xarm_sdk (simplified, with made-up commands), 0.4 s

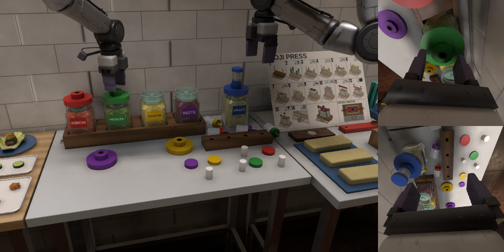R 161 -60 299, 0 1 -100, -98 17 1, 94. L 394 357 200, 0 0 -100, 71 -70 0, 55. Base. Camera -581 598 515, 79 -43 -44, -47 -88 0
right.set_servo_cartesian([160.6, -60.0, 299.0, 179.7, 0.3, -100.0])
right.set_gripper_position(850)
left.set_servo_cartesian([393.7, 356.6, 199.5, 179.8, 0.1, 45.5])
left.set_gripper_position(498)
base.move(0.0, 0.0, 0.0)

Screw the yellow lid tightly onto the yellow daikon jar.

right.set_servo_cartesian([160.3, -60.4, 298.9, 179.7, 0.3, -100.0])
left.set_servo_cartesian([320.7, 295.7, 213.1, 180.1, 0.0, 81.0])
base.move(0.1, 0.0, 0.0)
